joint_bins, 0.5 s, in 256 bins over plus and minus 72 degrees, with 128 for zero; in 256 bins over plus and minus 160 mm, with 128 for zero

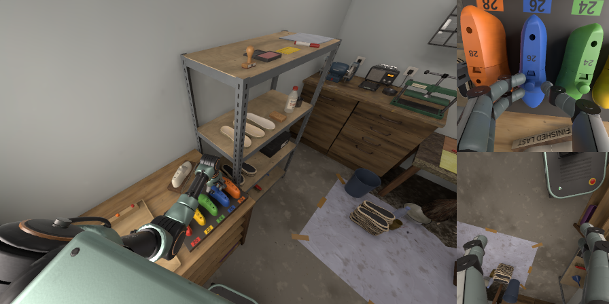R joints -45 8 132 0 -86 -76, 182 -280 937, 1 -10 -100, 15 98 -10, 126, tips 0 -75 146, 12 74 147, -12 74 147. L joints 19 3 73 4 -88 -27, 537 250 920, 7 -3 -100, -90 43 -8, 21, tips 0 20 146, 12 -18 146, -12 -19 147. Torso joints 917. Base. Camera 127 28 1680, 65 24 -72, 35 -94 0

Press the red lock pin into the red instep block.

128 128 128 128 128 128 255 128 128 128 128 128 128 128 128 128 125 133 141 133 119 128 45 128 128 128 128 129 128 128 128 128 128 128 128 128
